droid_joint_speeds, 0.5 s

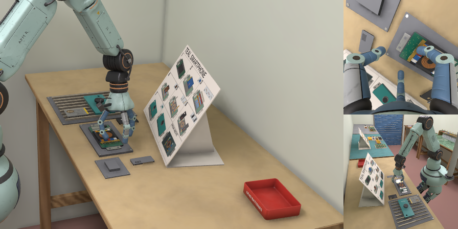R joints -13 22 117 -22 37 -58, 397 51 44, 0 -19 -98, 1 98 -19, 76, tips 0 -45 146, 40 24 146, -39 23 146. Torso joints 240. Base. Camera -189 -1517 907, 40 82 -42, 91 -41 7

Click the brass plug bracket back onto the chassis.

[0.01, 0.08, -0.06, -0.03, -0.03, 0.02, 0.47, 0.000, 0.000, 0.000, -0.001, -0.002, 0.000, 0.000, 0.000, 0.000, 0.000, 0.000, 0.000, 0.000]
